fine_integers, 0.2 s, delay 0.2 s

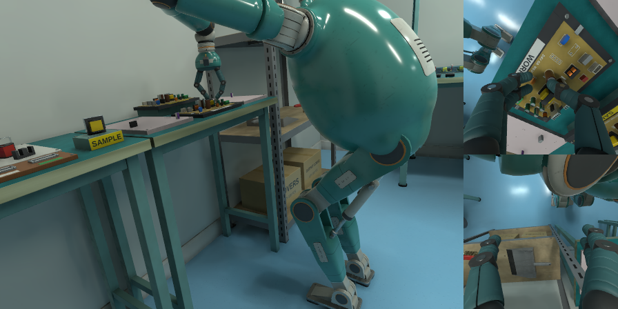R 220 -285 1037, -18 -1 -98, 0 100 -1, 126, tips 0 -75 146, 12 74 147, -12 74 147. L 387 237 861, 2 1 -100, 81 58 2, 22, tips 0 18 144, 12 -21 146, -12 -21 147. Base. Camera -328 1003 949, 62 -73 -29, -78 -62 -12
22014,-28472,103652,21,-29625,122,12610,0,-7489,14559,1151,7364,14674,-1151,7364,14673,38701,23678,86103,14283,27795,307,2194,0,1842,14434,1151,-2062,14638,-1152,-2061,14665,0,0,0

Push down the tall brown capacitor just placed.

22118,-28423,103656,20,-29617,129,12610,0,-7487,14560,1151,7360,14675,-1152,7360,14675,39320,22790,86662,13874,28154,97,2614,0,2361,14735,1151,-1962,14638,-1152,-2037,14666,-2,1,0
